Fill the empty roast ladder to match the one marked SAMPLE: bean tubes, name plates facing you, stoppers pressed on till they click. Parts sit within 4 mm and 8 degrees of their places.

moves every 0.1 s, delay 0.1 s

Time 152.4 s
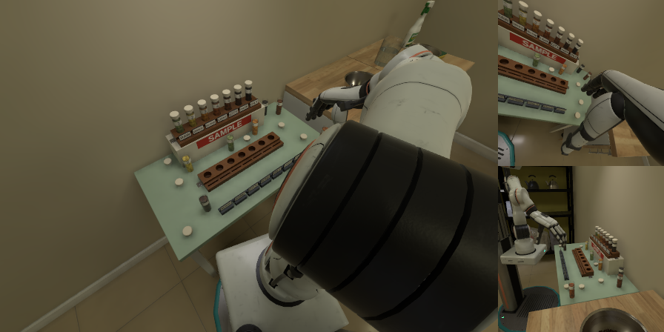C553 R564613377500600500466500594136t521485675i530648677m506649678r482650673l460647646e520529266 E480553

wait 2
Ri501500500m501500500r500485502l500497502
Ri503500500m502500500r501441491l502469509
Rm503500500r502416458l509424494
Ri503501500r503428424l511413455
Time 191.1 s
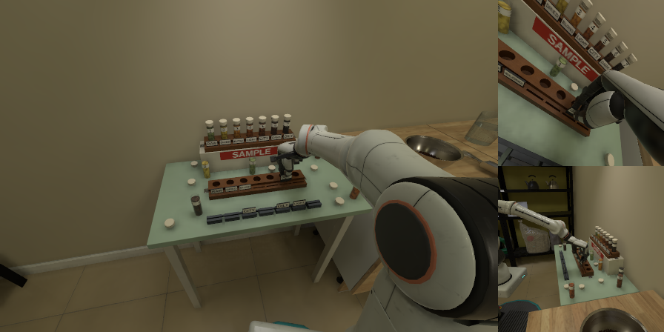C538 R540631410509599509480493598000t521557677i534576678m509577678r485561579l469559572e545535275 E507538

hold
R500500499500501499500t503521492
R500501499
R500503499500501500500
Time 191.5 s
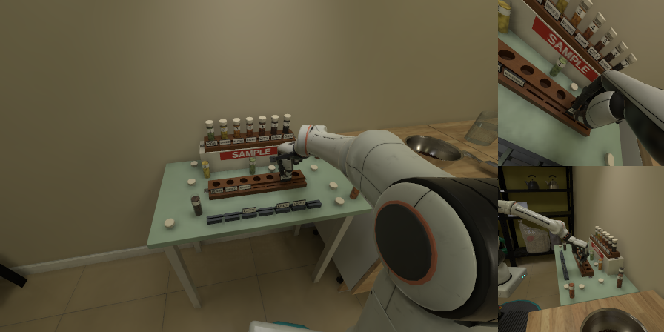C538 R540631410510599508481493598000t522557677i534576678m509577678r485561579l469559572e545535275 E507538

R501504499
R500504499
R500504499
R500504499
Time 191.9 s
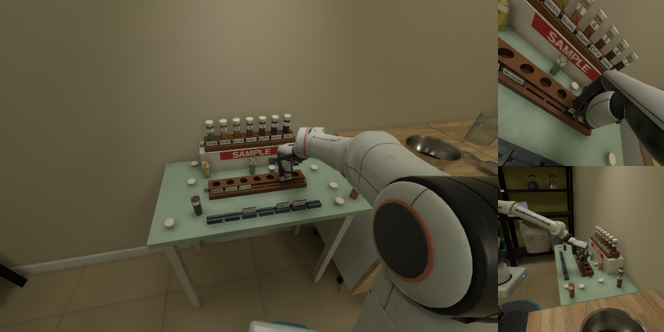C538 R540633410510599508482493598000t522557677i534576678m509577678r485561579l469559572e545535276 E507538

R501504499
R501504499
R500504499500500502500
R501504500500500503500
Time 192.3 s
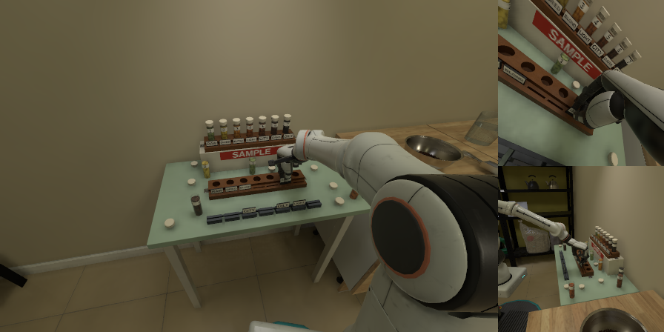C538 R540635410509599508482494598000t522557677i534576678m509577678r485561579l469559572e545535277 E507538

R503504500500500504500
R504504499499500505500
R504504499499500505500
R503503500500500504500
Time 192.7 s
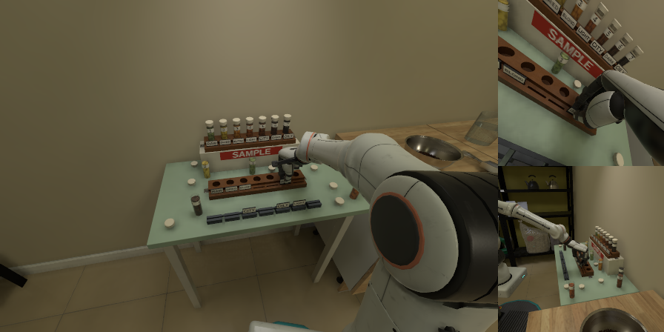C538 R541637410503600507482494598000t522557677i534576678m509577678r485561579l469559572e546535279 E507538

R502502500500500503500
hold
hold
R500499499
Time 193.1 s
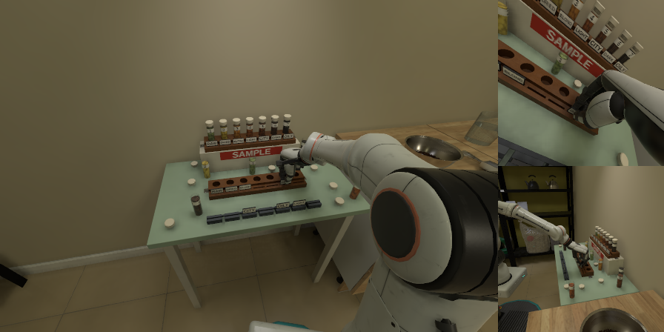C538 R541638410499600507482493598000t522556677i534575678m509576678r485561579l469559572e546535279 E507538

hold
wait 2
Rt503518494i498492497m499492496
R501500500t501508498i499497499m499496498
R501501500t500499500i500501500m500501500
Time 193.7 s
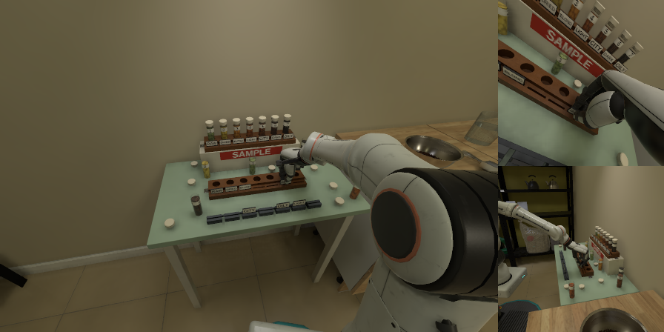C538 R541638410499600507482493598000t522556677i534575678m509576678r485561579l469559572e546535279 E507538

Rt500499500
Rt500499499i500503500m500502500
Rt500499499i500504500m500503500r501500500l499500500
Rt500497499i500507500m500505500r501500501l499500501
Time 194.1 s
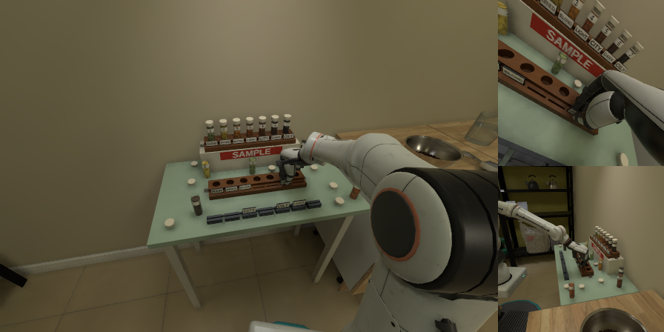C538 R541638410499600507482493598002t521553677i534575678m509578678r485561579l469559572e546536279 E507538

Rt500493500i501512501m500507500r501499502l500499502
Ri500513501m500507500r500497509l501497507
Rt500497500i500513502m500507501r499498506l503496507
R500500500i500510501l502498508
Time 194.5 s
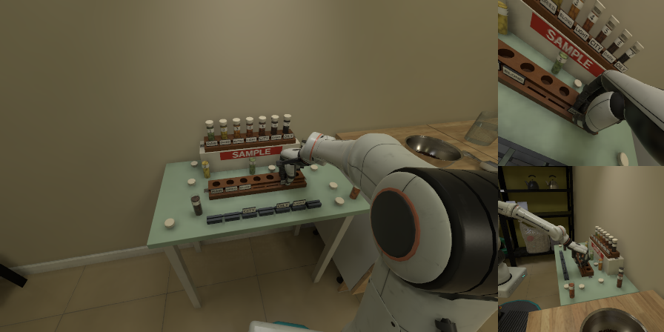C538 R541638410499600507482493598017t521547677i534585677m509585677r487558585l468557576e546535279 E507538

R500491499t500501500i500505501r500498505l501500505
R500479498l500501504
R502473492i500496500m500499500r500498504l500500503
R504475482i500494500m500498500r500500503
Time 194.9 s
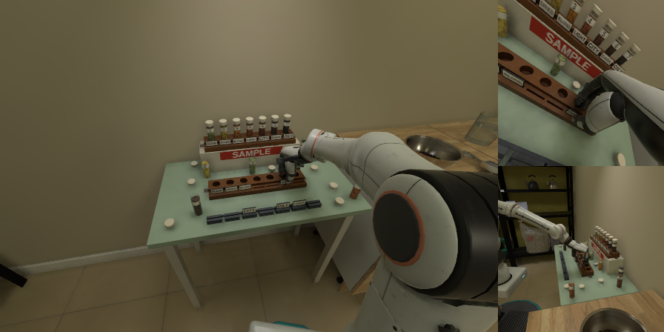C538 R541632409499600507482493598021t521547677i533592678m509588678r486556591l469556583e546535275 E507538

R510485469i500494500
R517496459r500501502
R519506455
R517512456499499500500
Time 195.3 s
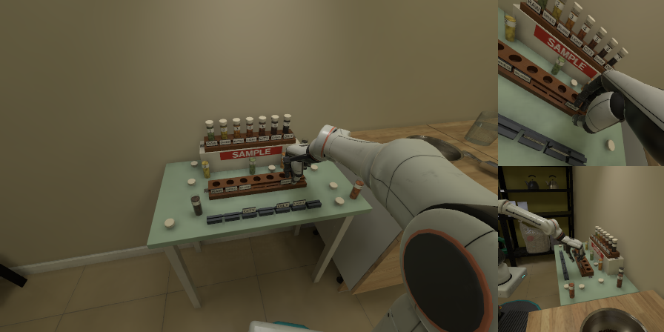C538 R547628395500600508482492598017t521547677i533585678m509586678r486557593l469556585e545533260 E507538

R510513463
R503510471
R500506484
R500503494
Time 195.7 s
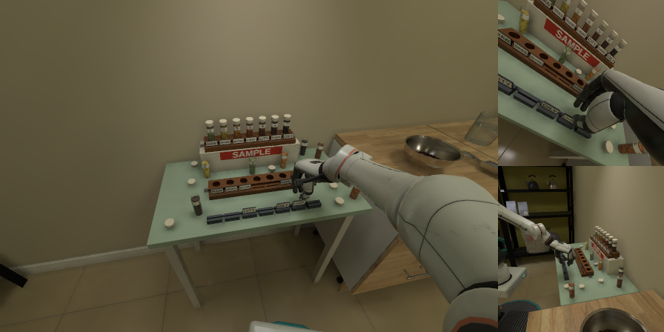C538 R550632381499600508482492598017t521547677i533585678m509586678r486557594l469555585e543533250 E507538

R501501499
hold
Rt500502500i500497500m500498500
R500507500t500505500i500494500m500494500
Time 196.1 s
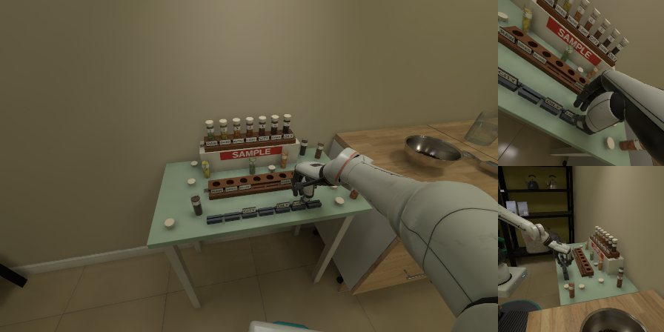C538 R550633380500600507482493598017t521547677i533585678m509586678r486557594l469556585e543533250 E507538

R501515500500500501500i500494500
R501515500t500505500i500493500m500494500
R500508500t500505500i500493500m500494500
R500503499t500505500m500494500
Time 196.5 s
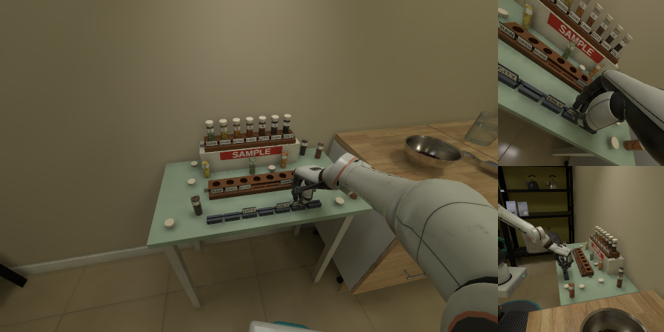C538 R550638380499600507481493598004t521553677i534578679m509579678r486557594l469556585e544533253 E507538

Rt500502499i500497499m500499499
Rt501509496i499495497m499497497r500501498l501500498
Rt502517494i498492496m499494496r500500496l501501496
Rt502520493i497490496m499491496r500500496
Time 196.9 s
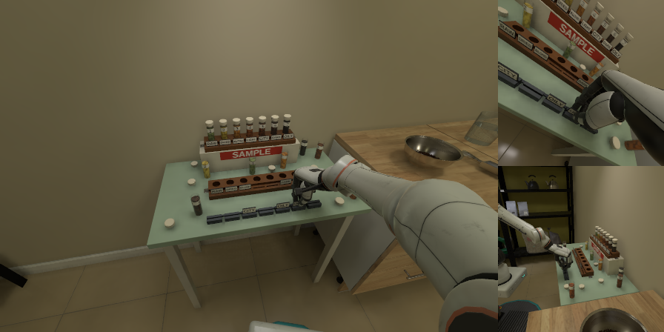C538 R550639380499600507482493598000t521554676i534575678m509576677r486557593l470556584e544533253 E507538

Rr500500496l501501496
R500490500i497489496r500500496l501501497
R499480501r500500496l501501497
R493477510500499499500r500501496l500501497
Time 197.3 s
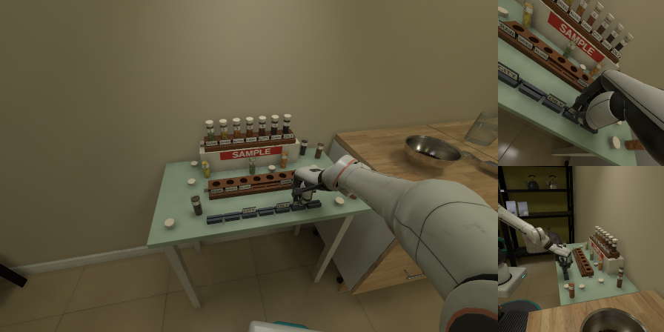C538 R550636380499600507482493598000t521555676i533575678m509576677r486557587l470557579e543533251 E507538

R485481521i498490496r500501496l500501497
R474490530500500498500
R464497534501500497500r499501496l500501497
R455500529501500496500
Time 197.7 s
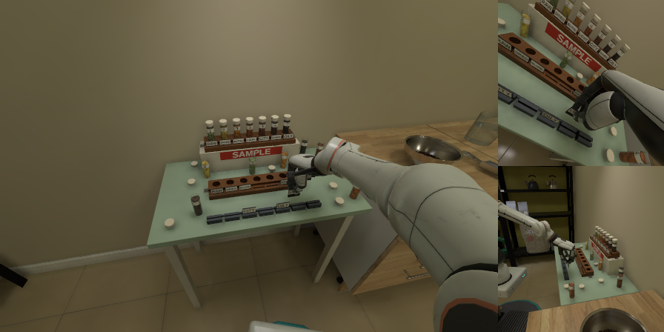C538 R541630390501600506481494598000t521555676i534575678m509576678r486558583l470558575e545533260 E507538

R449500522502500496500
R448498517503500496500r500502498l500501498
R450497515502500497500
R462500512
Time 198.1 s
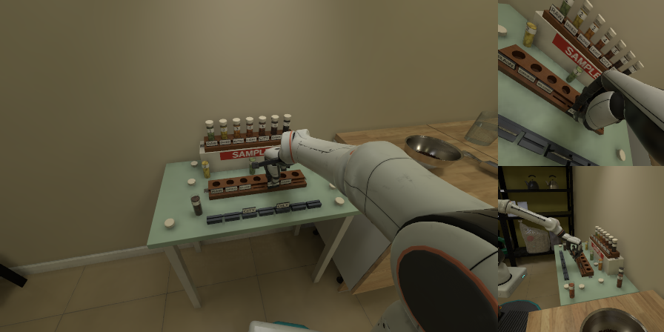C538 R520629400508599508481494598000t521555676i534575678m509576678r486559580l469560573e542533269 E507538

R476504509501499500500
R488504505
hold
hold
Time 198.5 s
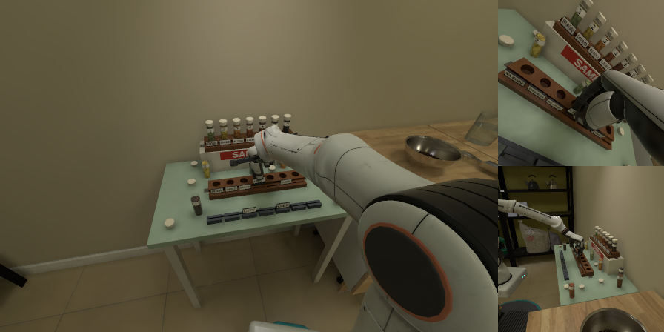C538 R511631404509599508481494598000t521555676i534575678m509576678r486560579l469560572e540534273 E507538

hold
R501499499501500500500
R501500500501501500500
R501501500500503500500
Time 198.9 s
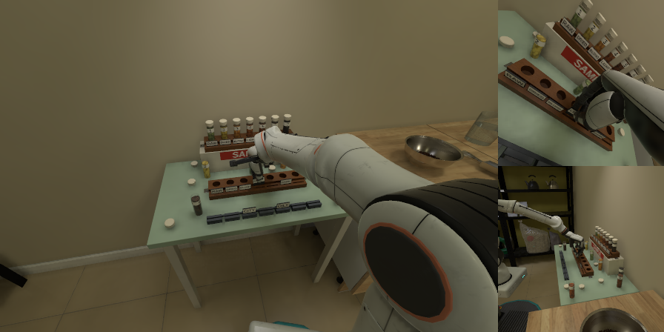C538 R511631404509599509481493598000t521555676i534575678m509576678r486560579l469560572e540534273 E507538

R501503500
R501504499
R501504499
R501504499
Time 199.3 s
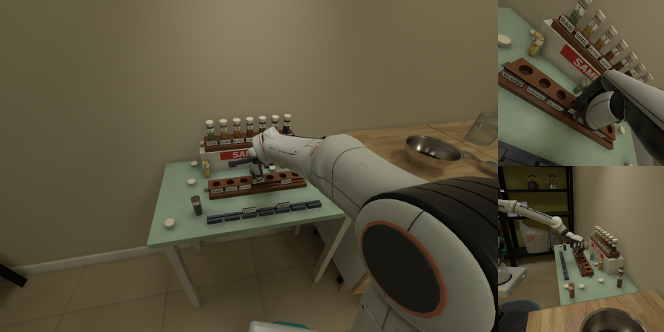C538 R511632404509599508483493598000t521555676i534575678m509576678r486560579l469560572e540534274 E507538

R501504499
R501504499
R501503499
R500503499500500501500
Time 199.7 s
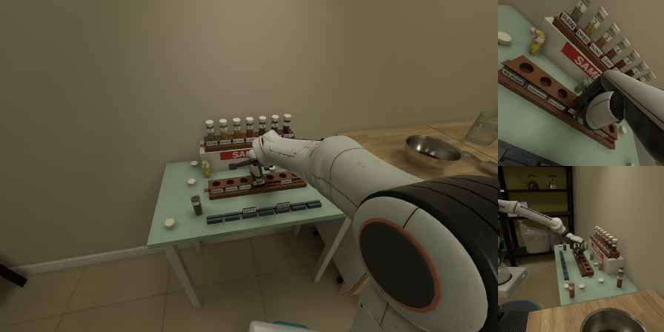C538 R511635404509599508483493598000t521555676i534575678m509576678r486560579l469560572e540534274 E507538

R501504499500500503500
R503505499499500504500
R504504500499500505500
R504503500499500505500
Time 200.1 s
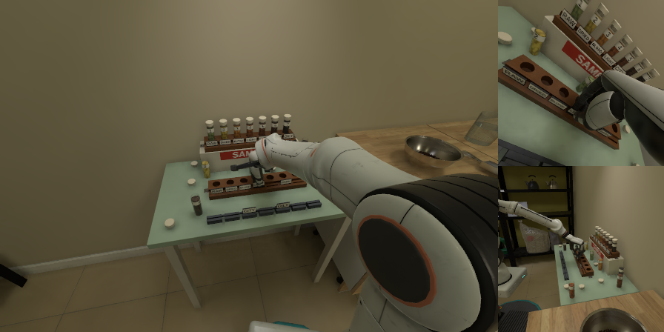C538 R511637404505600507483494598000t521555676i534575678m509576678r486560579l469560572e540535275 E507538

R504504500500500505500
R503503500500501503500
hold
R500499499500500499500
